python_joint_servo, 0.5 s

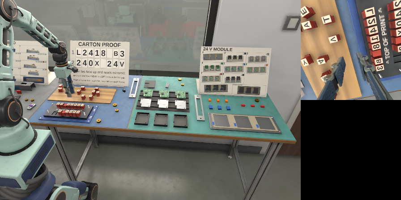R joints -9 32 -9 108 7 41 85, 502 13 70, 0 0 -100, -100 0 0, 31. Torso joints 337. Base. Camera -456 -591 746, 80 10 -59, 11 -99 -2
arm.servo_j([-0.151, 0.554, -0.156, 1.880, 0.126, 0.715, 1.490])
arm.gripper.move(0.031)
torso.move(0.337)
base.move(0.000, 0.000, 0.000)

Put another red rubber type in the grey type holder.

arm.servo_j([-0.116, 0.732, -0.158, 1.557, 0.143, 0.854, 1.479])
